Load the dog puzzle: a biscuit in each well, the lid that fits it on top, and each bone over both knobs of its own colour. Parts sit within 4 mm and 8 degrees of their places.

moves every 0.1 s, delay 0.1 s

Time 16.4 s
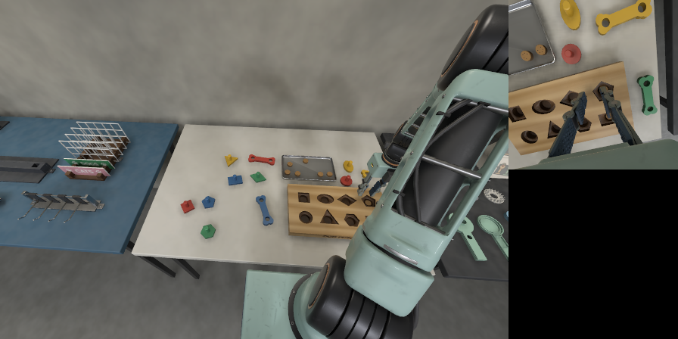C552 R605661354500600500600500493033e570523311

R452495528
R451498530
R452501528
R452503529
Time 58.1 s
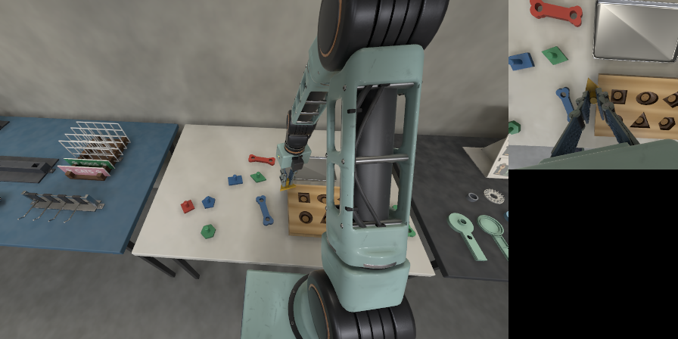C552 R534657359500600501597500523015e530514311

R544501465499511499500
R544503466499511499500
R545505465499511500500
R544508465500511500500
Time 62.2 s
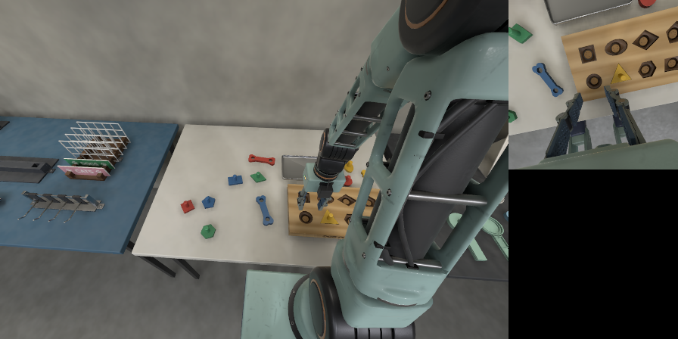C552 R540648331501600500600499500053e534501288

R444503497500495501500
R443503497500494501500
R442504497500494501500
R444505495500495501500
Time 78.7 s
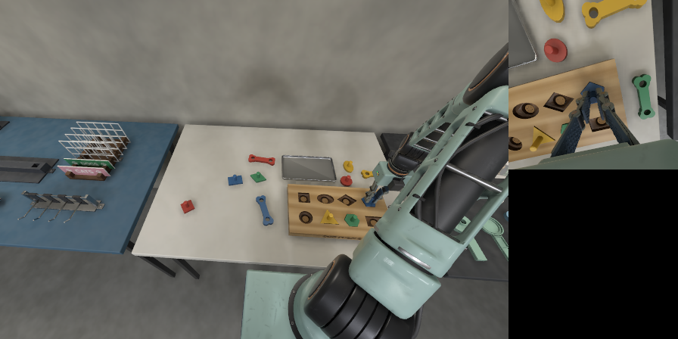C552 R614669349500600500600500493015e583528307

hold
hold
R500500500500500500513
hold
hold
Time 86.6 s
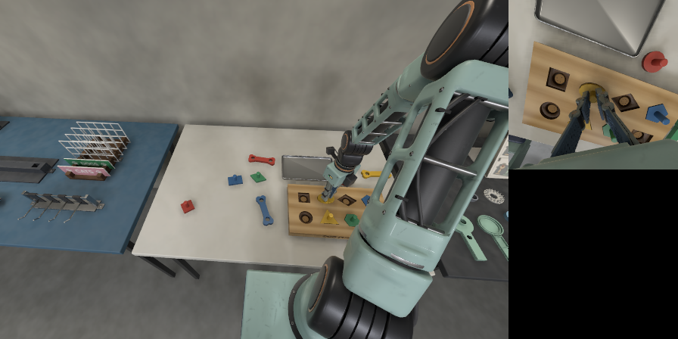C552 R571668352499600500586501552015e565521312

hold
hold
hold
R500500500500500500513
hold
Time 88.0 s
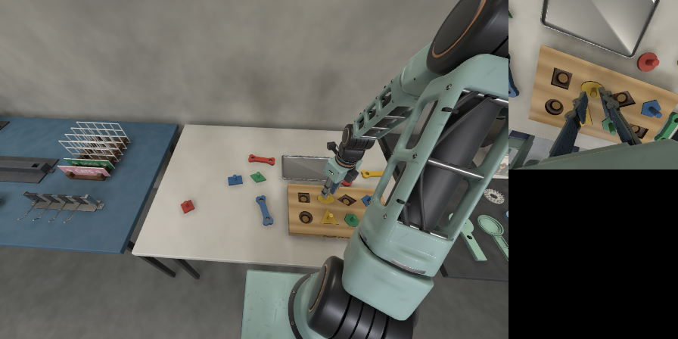C552 R570657353501600501587499549028e560513304

R460479519500515501500
R452491523499516501500
R450497524499516500500
R450502523500516500500
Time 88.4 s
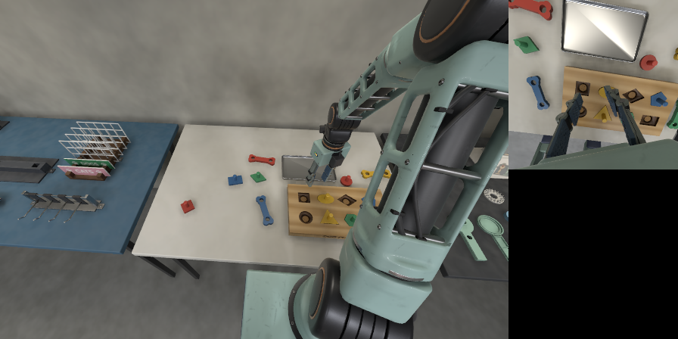C552 R555649359500600500595500532052e551511304

R449505523501517500500
R451507523501517500500
R451509523500516501500
R452512522500516501500
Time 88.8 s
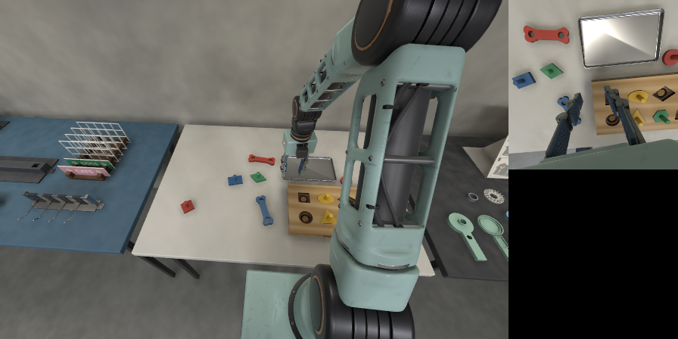C552 R531651370501600500600499505052e536516314

R452515522501516500500
R453519522501516500500
R458521519501516500500
R470521514501513500500
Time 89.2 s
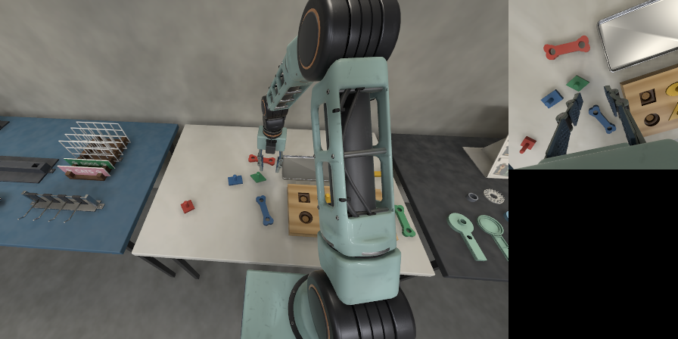C552 R513657379500600499599499483052e525523320

R483518508501508501500
R493511503501504501500
R498504501
hold
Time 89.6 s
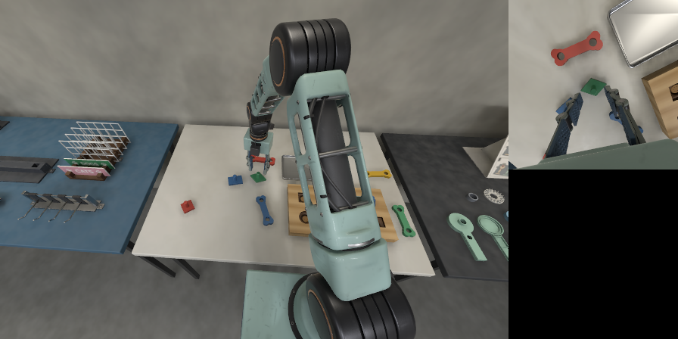C552 R504665383500600500595500470052e518530325

hold
R502514499500500500476
R502526499
R501526500
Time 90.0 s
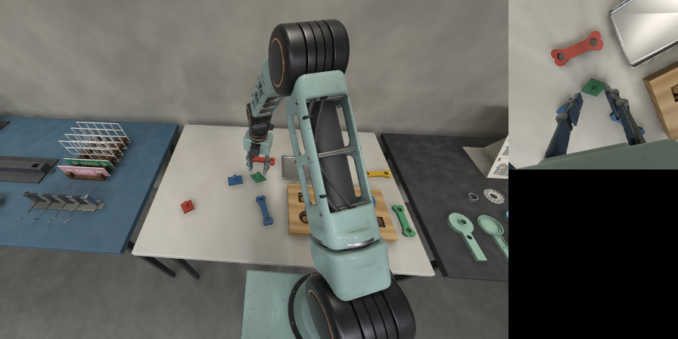C552 R504669383500600500595500469047e518534328

R500518500
R500509500
hold
hold
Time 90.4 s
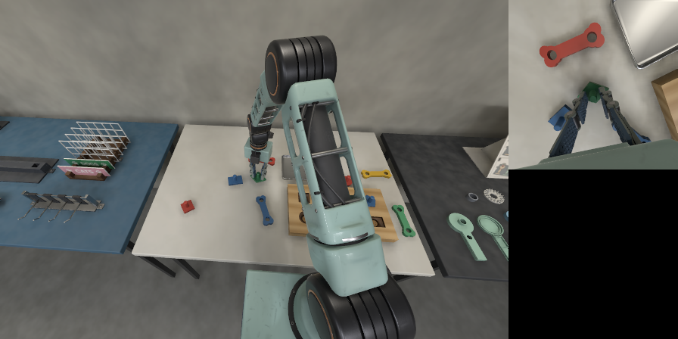C552 R504675382500600500595500469028e517537329

R500499500500500500484
R500500500
hold
hold
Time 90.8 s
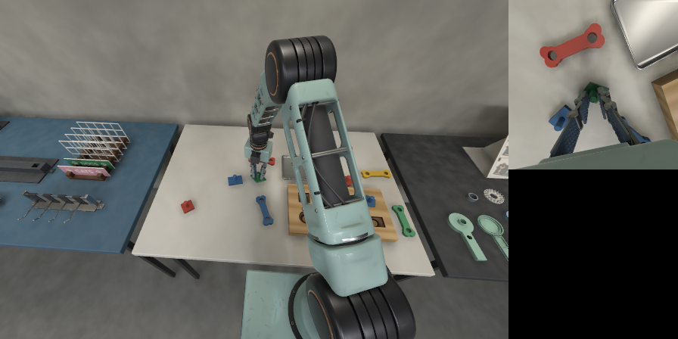C552 R504675383500600500595500469016e517537329

hold
hold
R502490499
R506480498500499500500
R519472493500498500500
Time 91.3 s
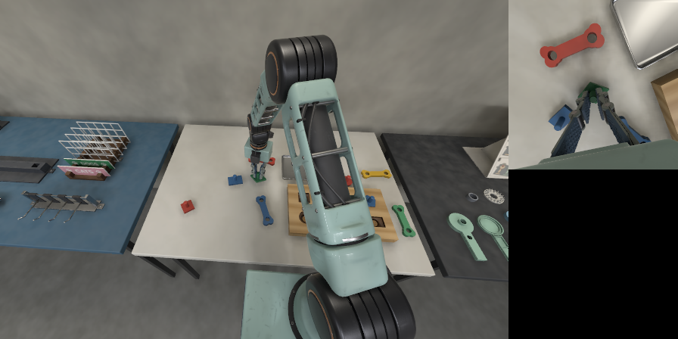C552 R505672382500600500595500470015e518534327

R533471487500497500500
R543473484500496500500
R547479482499496500500
R550484482499497500500
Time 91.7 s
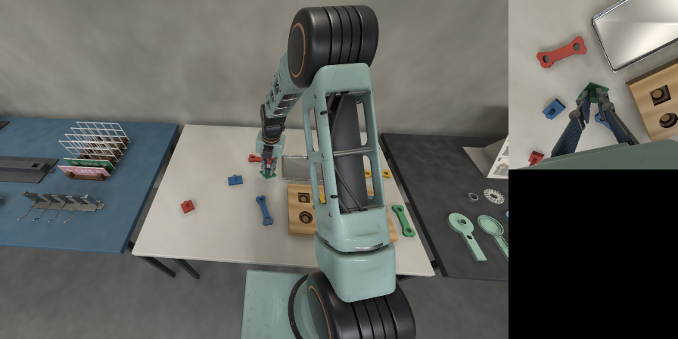C552 R517662378500600501597500474015e526525322

R550488482499497500500
R551490482499496500500
R551492481499496500500
R551494481499497499500
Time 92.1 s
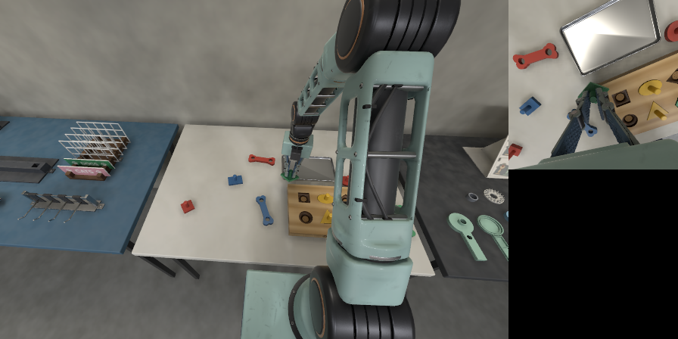C552 R539656370499600500598501479015e539517315

R552496481500497499500
R552498481500496500500
R552500481500496500500
R552503481499497499500
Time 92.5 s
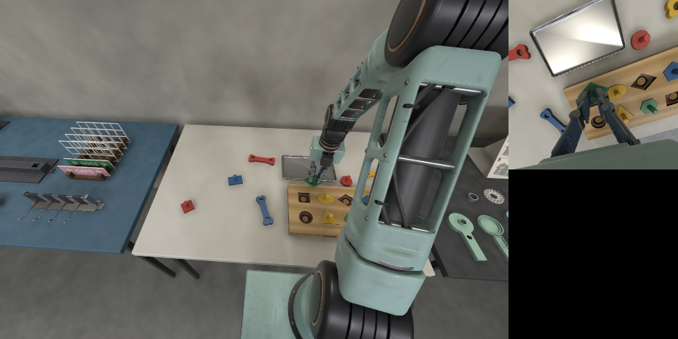C552 R561654362499600500599501484015e551514309

R550505482499497499500
R548511483500496499500
R546517483500496500500
R532520488500497500500
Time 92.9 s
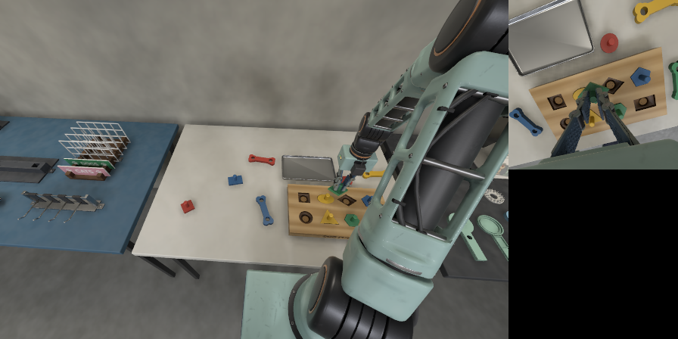C552 R583657354500600500599500490015e563516306

R518520494
R506513498
hold
hold
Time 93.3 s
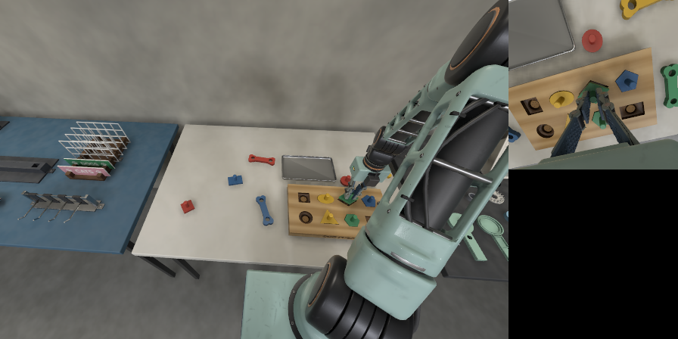C552 R592665350499600500600501493015e571521308

R500499500
R500500500
R500504500500499500500
R500508500
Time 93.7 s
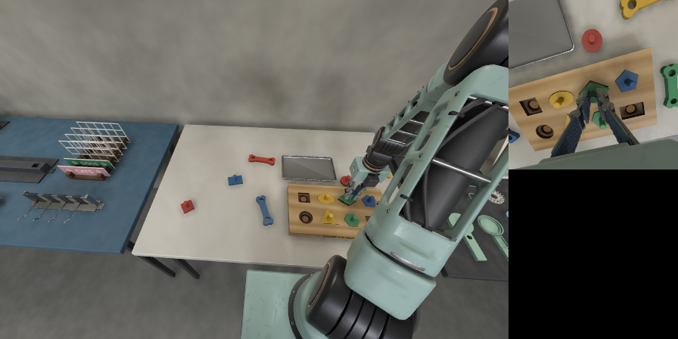C552 R592665350500600500600500493015e571521308

R500511500
R500511500
R500507500
hold
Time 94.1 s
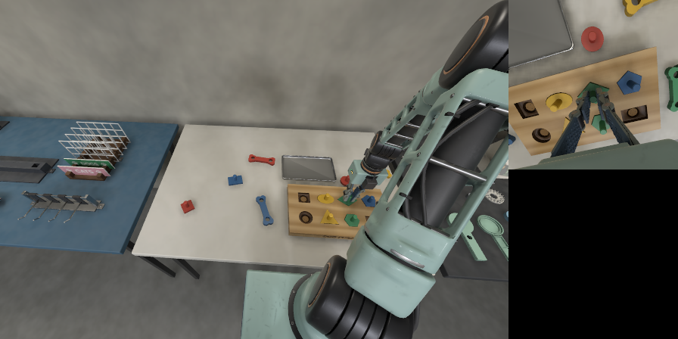C552 R592669350500600500600500493015e572523310

hold
R500500500500500500513
hold
hold
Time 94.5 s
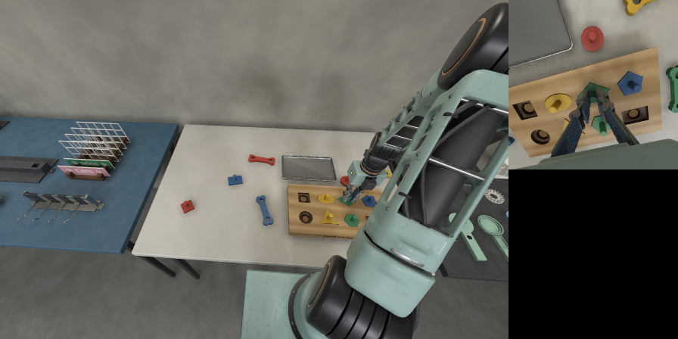C552 R592669350500600500600500493018e572524311

hold
hold
hold
R500489500
R501477501
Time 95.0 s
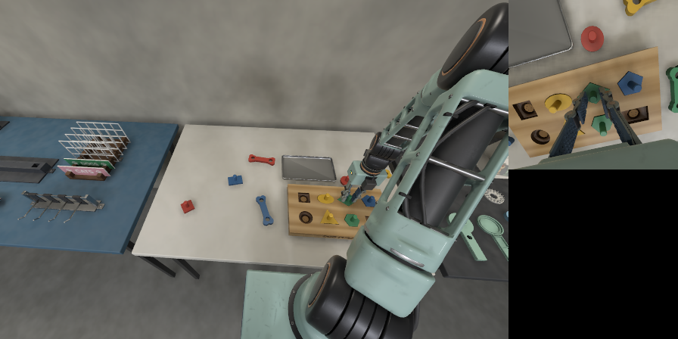C552 R592669350500600500600500493028e572524310

R503468508
R505469518500500500524
R509482533
R513499545499499500500
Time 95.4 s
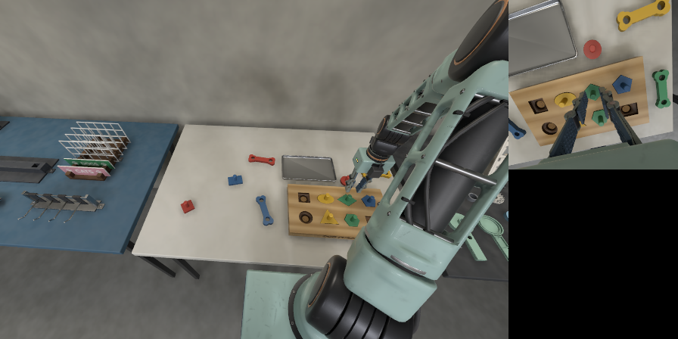C552 R595656358500600500600500493037e569519307

R515512549e513531527
R514517545
R510518531
R505518519
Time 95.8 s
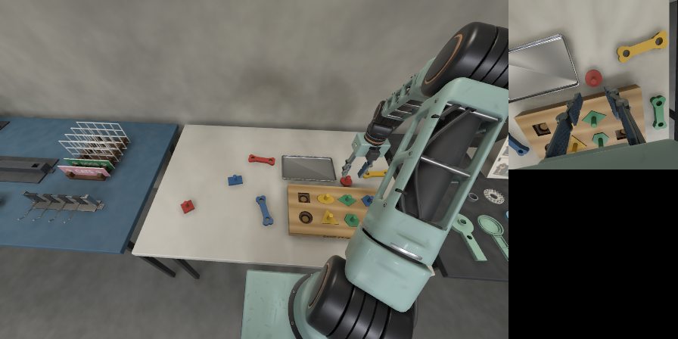C552 R600661375500600499600500494052e573530316

R502511508
hold
hold
R500500500501499500500
